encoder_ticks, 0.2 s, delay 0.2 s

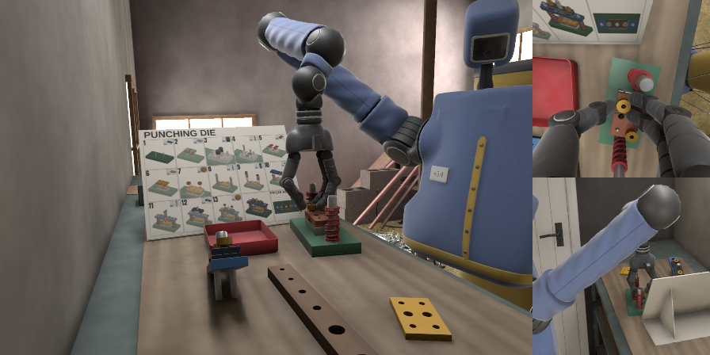R joints 137 28 -114 126 -65 33 17, 565 -67 94, 0 1 -100, -98 18 0, 18, tips 0 -21 176, 15 21 178, -15 19 178. Torso joints 457. Camera 1019 637 281, -43 -89 -15, -90 44 -3
3612,2369,749,3487,1310,2424,2245,18,0,-21,176,15,21,178,-15,19,178,457

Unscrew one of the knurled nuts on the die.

3593,2378,775,3488,1282,2421,2755,26,0,-24,176,15,24,178,-15,24,178,457
